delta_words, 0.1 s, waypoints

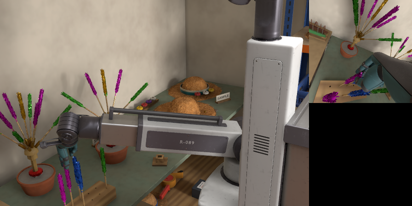R -358 699 1102, 0 100 0, -43 0 90, 6, tips 15 36 122, 24 58 122, 6 56 123, -8 30 73, -17 30 64. Base. Camera 1696, -2 40 92, 100 5 0

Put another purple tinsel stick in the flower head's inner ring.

R right 0 close 6t500508497i499496499m500496498r500499496l501500498
